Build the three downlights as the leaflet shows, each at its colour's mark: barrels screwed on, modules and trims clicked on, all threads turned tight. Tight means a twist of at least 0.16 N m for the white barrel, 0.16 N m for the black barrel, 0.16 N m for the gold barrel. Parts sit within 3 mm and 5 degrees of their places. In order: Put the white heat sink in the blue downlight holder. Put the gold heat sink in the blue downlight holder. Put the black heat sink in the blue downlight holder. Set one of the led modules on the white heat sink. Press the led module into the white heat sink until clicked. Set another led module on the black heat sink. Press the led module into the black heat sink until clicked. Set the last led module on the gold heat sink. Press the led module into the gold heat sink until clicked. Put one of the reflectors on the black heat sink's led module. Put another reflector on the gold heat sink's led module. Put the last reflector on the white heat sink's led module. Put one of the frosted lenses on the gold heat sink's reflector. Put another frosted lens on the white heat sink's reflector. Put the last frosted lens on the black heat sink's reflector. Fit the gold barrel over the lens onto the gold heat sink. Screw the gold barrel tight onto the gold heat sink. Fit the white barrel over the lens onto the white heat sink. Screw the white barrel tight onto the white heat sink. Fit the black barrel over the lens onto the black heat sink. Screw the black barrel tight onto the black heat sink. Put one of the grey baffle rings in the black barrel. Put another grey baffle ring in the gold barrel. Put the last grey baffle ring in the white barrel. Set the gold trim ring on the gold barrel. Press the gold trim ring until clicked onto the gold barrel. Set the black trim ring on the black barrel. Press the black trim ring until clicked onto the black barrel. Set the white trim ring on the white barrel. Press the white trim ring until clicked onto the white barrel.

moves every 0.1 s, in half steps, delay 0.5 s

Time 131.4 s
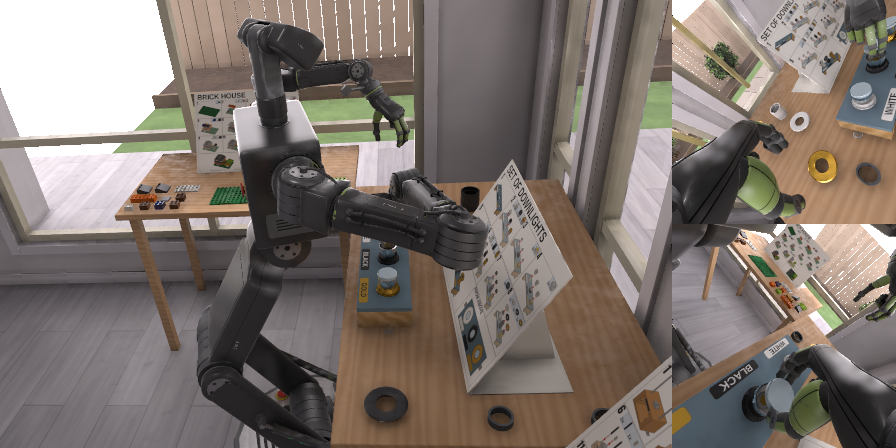C532 R516700556500600503472497596041t515517624i524573625m506574626r490543556l478542551e543644459 L526676647500600500421500562066t515494624i523413625m507413625r490460565l478461559e435634678

R497508497
R499508498
R499508498t501511499i499495499
R497508497t500513499i499494499m500494499
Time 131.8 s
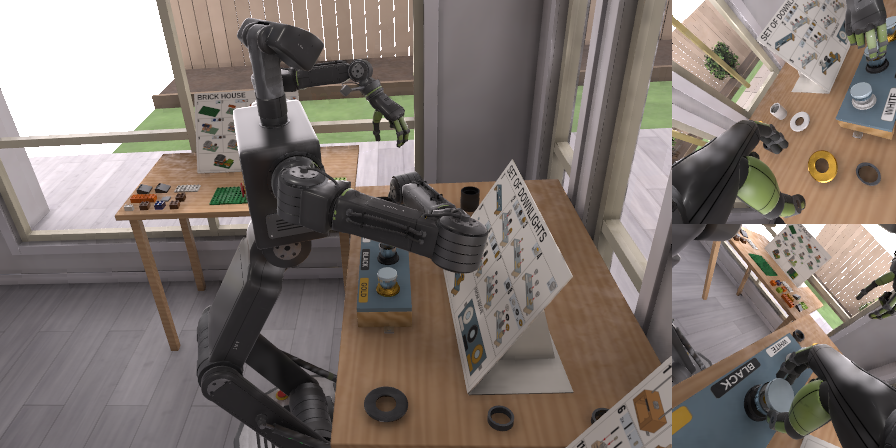C532 R516702555500600503472497596041t515517624i524573625m506574626r490543556l478542551e542646459 L526676647500600500421500562066t515494624i523413625m507413625r490460565l478461559e435634678

R497508497t500508499i499496499m500497499
Rt500501500i500499500m500499500
Rt500498500i500502500m500502500
R500500497t500496500i500504500m500504500
